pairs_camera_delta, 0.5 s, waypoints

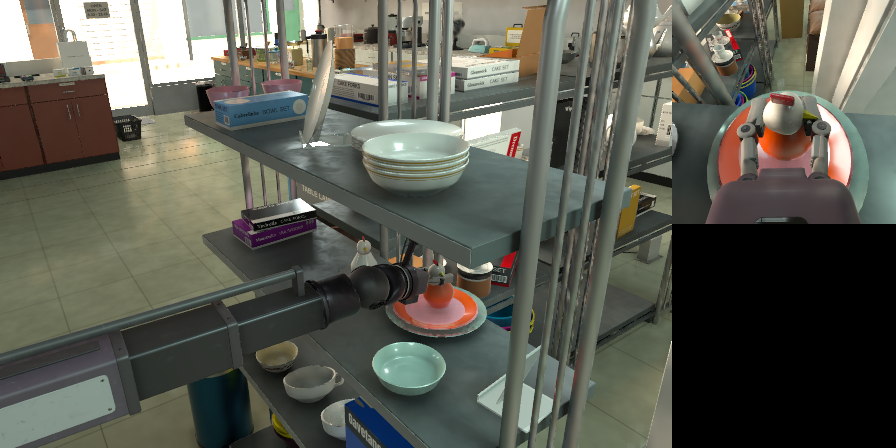R 202 99 1045, 76 -5 65, 64 28 -72, 31. Camera 599, -4 -92 -39

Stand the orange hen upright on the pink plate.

position x=+2 y=+5 z=+2 rotation rx=-1.2 ry=-0.2 rz=+1.3 grip=-31
